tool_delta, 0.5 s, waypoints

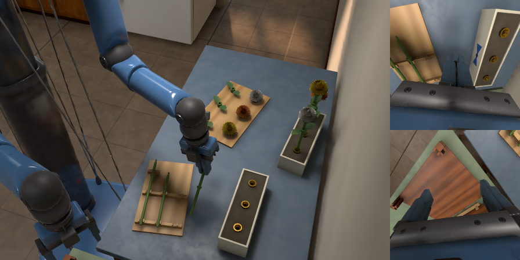R -277 838 387, 5 100 -5, 80 -1 61, 94. L 25 915 664, 18 98 -7, 87 -19 -45, 7. Base. Camera 1048, 0 75 66, 100 0 0

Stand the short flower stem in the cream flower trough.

R500500500 L527573444489554541493 B500500500
